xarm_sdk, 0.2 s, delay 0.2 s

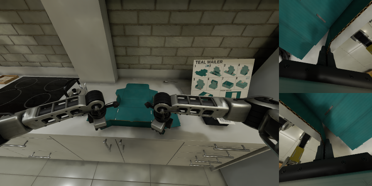R 359 -115 867, 1 -16 -99, 81 -57 10, 2. L 383 202 864, 5 16 -99, -92 -38 -11, 2. Base. Head 0 41. Camera 123 0 1324, 75 0 -66, 0 -100 0
right.set_servo_cartesian([359.2, -114.6, 867.2, 174.1, 6.8, 54.2])
right.set_gripper_position(16)
left.set_servo_cartesian([382.8, 201.8, 864.1, -173.7, 7.3, -66.7])
left.set_gripper_position(16)
base.move(0.0, 0.0, 0.0)
head.move(0.0, 41.3)

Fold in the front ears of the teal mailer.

right.set_servo_cartesian([386.4, -122.3, 869.4, 176.6, 10.2, 87.4])
right.set_gripper_position(0)
left.set_servo_cartesian([403.9, 204.2, 867.8, -176.6, 10.8, -100.5])
left.set_gripper_position(0)
base.move(-0.1, 0.0, 0.0)
